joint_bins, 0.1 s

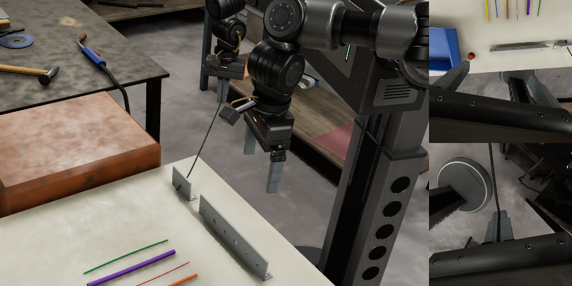R joints 103 27 -121 143 -62 -15 -45, 338 -198 951, 2 6 -100, 90 -43 -1, 3. L joints 135 48 -128 116 -76 24 151, 457 370 1134, 0 0 -100, 0 -100 0, 110. Torso joints 791. Camera 830 1140 1747, -28 -78 -56, -95 29 8

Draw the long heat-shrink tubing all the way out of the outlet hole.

132 145 129 119 128 139 92 1 128 128 128 128 128 128 128 255 128
